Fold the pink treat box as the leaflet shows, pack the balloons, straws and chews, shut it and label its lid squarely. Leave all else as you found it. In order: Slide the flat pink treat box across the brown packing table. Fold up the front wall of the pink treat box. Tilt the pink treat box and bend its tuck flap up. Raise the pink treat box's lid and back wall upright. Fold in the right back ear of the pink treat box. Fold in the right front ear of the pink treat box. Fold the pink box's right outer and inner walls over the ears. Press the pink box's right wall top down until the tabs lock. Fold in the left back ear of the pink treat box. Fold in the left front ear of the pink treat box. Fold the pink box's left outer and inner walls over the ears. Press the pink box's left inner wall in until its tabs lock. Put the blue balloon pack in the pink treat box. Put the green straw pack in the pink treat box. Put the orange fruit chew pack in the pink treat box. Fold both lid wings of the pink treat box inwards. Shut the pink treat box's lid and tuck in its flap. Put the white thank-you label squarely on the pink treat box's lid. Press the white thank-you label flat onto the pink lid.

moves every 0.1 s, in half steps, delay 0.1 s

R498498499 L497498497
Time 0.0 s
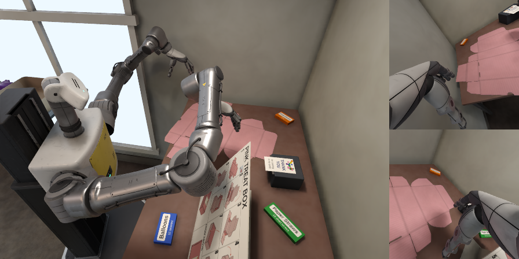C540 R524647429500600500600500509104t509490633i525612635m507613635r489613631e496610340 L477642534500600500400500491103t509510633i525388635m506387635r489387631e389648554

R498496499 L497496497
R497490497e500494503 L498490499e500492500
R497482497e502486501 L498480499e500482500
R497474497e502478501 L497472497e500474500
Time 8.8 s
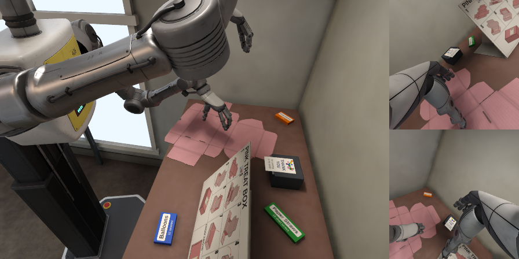C540 R522566432494599509600505507104t509490633i525612635m507613635r489613631e497529340 L519661452504600494416506554103t509510633i525388635m506387635r489387631e423653486

R469528558547514534500e512540495
R463524568555520544500e512544492
R461516574563526556500e514554493
R460504579568532568500e513560490
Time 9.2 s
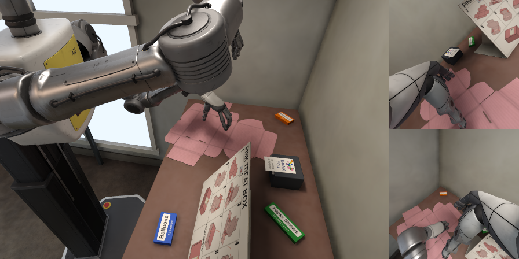C540 R515572446472586542595530502104t509490633i525612635m507613635r489613631e499537339 L519661452504600494416506554103t509510633i525388635m506387635r489387631e423652486

R467486579573540578500e513568490
R477470577576548590500e510568488
R495454571577554601500e509574489
R519442558575558613500e506576492
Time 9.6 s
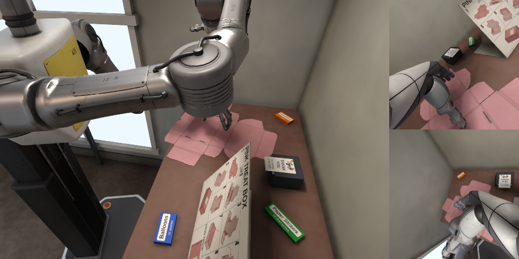C540 R508566465456531584563577505104t509490633i525612635m507613635r489613631e501550337 L519661452504600494416506554103t509510633i525388635m506387635r489387631e423653486

R546436544574562623500e505582494 Le503498500
R575444526572564629500e503582497
R601458507571564636500e500584503
R625490485570564643500e496590502
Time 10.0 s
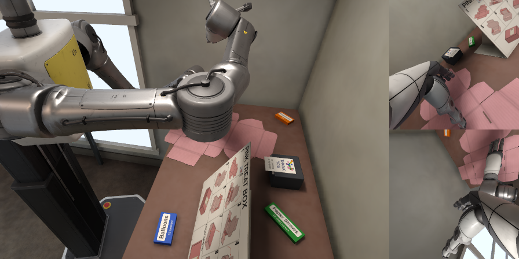C540 R522551474503463593491592537104t509490633i525612635m507613635r489613631e502564337 L520661452504600494416506554103t509510633i525388635m506387635r489387631e422652486

R641526467569564645500
R646566448567566643500 L498498499
R641606433566570642500
R627640421564572638500
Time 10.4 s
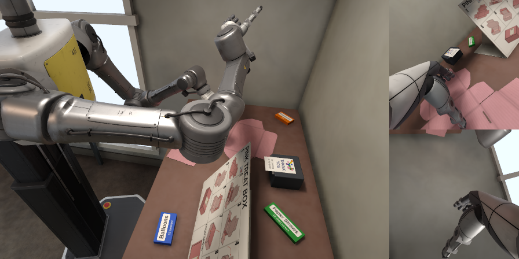C540 R554560466579473554452527584104t509490633i525612635m506613635r489613631e500579337 L519661452504600494416506554103t509510633i525388635m506387635r489387631e422652486

R604662415562574628500e481584516
R577672416560578619500e478582523
R553670419559582607500e476576532
R529658425558582596500e474574541
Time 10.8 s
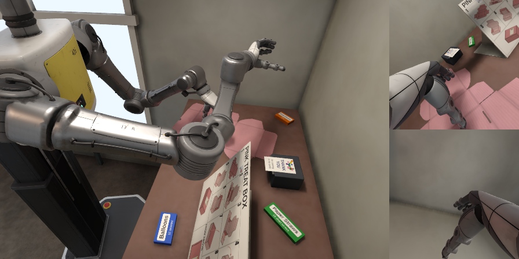C540 R576596448590543509508465593104t509490633i525612635m507613635r489613631e496595340 L519661452504600494416506554103t509510633i525388635m506387635r489387631e422652486

R512644434555582583500e470572548
R497628442550582571500e468568554
R483616449545580562500e465562557
R473606454537574555500e463556556
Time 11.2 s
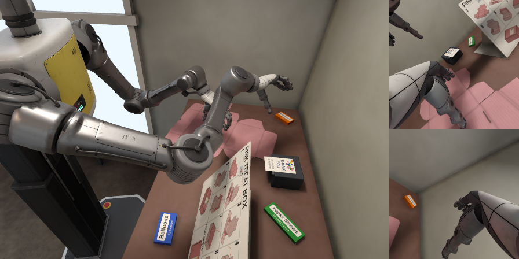C540 R577627435551586492575460552104t509490633i525612635m506613635r489613631e489609349 L519661452504600494416506554103t509510633i525388635m506387635r489387631e422653486

R467592462531568547500
R463582469523558541500
R465568476517548533500
R470550480511536525500
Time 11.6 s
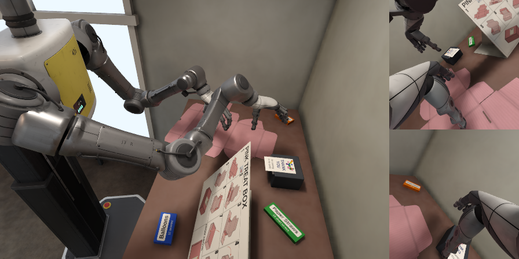C540 R569646428517599497598483506104t509490633i525612635m506613635r489613631e483618358 L519661452504600494416506554103t509510633i525388635m506387635r489387631e422652486

R478532486506526515500
R486516491504514508500
hold
hold
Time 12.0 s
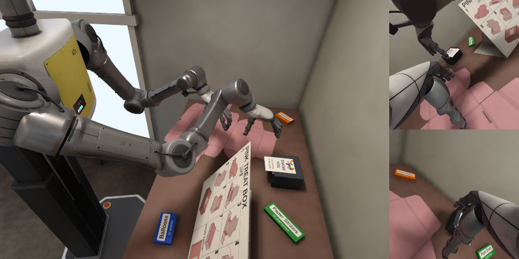C540 R565652425506600500599494490104t509490633i525612635m506613635r489613631e481620360 L519661452504600494416506554103t509510633i525388635m506387635r489387631e422652486

R498498499
hold
B499502500
B493509500
B483520500
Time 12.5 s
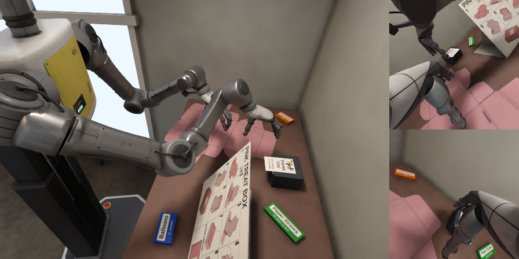C540 R565653426506600499599494490104t509490633i525612635m506613635r489613631e480620361 L519661452503600495416506554103t509510633i525388635m506387635r489387631e421652487

B473531499
B466539499
B461545499
B459547500
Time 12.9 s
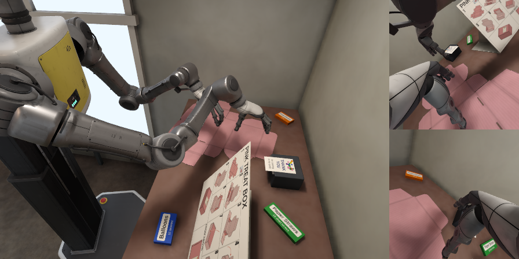C540 R552652438507600500599493490104t509490633i525612635m506613635r489613631e465620375 L506661464504600495416506554103t509510633i525388635m506387635r489387631e407653501

B461545499
B467539499
B474531499
B483520500
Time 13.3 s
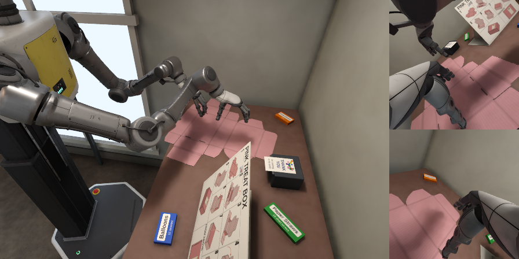C540 R535652454507600499599493490104t509490633i525612635m506613635r489613631e450620390 L490661481504600494416506555103t509510633i525388635m506387635r489387631e392652516

hold
hold
hold
hold
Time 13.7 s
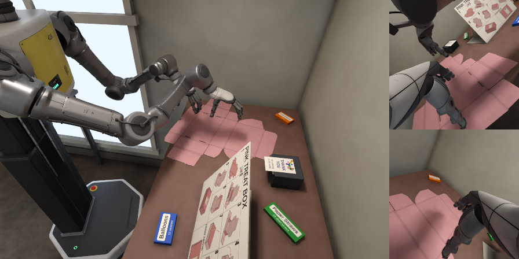C540 R533653456506600499599494490104t509490633i525612635m506613635r489613631e448620391 L487661483503600494416506555103t509510633i525388635m506387635r489387631e390652517

hold
hold
hold
hold
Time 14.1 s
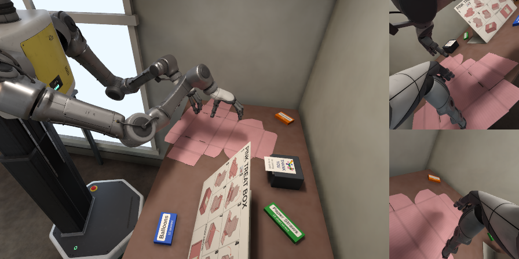C540 R532652457507600499599493490104t509490633i525612635m506613635r489613631e448620392 L487661483504600494416506555103t509510633i525388635m506387635r489387631e390653518

hold
hold
hold
Lt500502500i500498499m500499500
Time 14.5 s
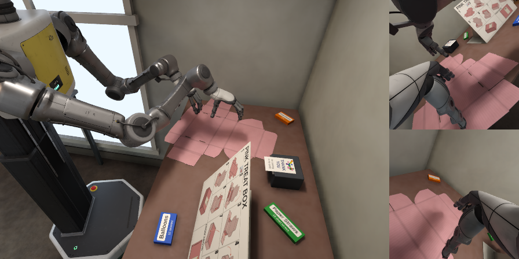C540 R532653457506600499599494490104t509490633i525612635m506613635r489613631e448620392 L487661483503600494416506555103t509510633i525388635m506387635r489387631e390652518

Lt499509497i500488495m500493497r500497499
Lt498519490i500479487m500484490r500492495
Lt498524485i500476480m500477483r500482488
Lt498519487i500482483m500479483r500475482
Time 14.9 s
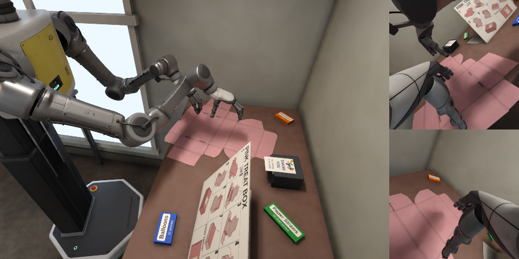C540 R532653457506600499599494490104t509490633i525612635m506613635r489613631e448620392 L487661483503600494416506555103t507524627i525372627m507376629r489381628e390652518

Lt499511491i500490489m500489489r500483486
Lm500493493
Lr500495494
hold
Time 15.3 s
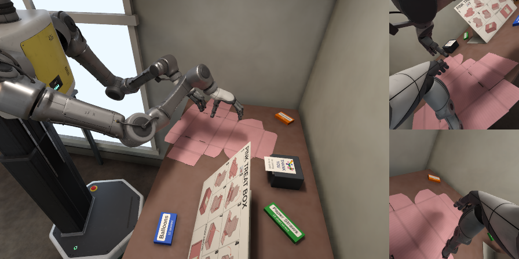C540 R532653457506600499599494490104t509490633i525612635m506613635r489613631e448620392 L487661483504600494416506555103t506539616i525358612m507359613r489361612e390652518

Rt500498500i500503499
Rt499491497i500512495m500507497r500503499
Rt498481491i500519489m500517490r500508495
Rt498477486i500524480m500524482r500518488
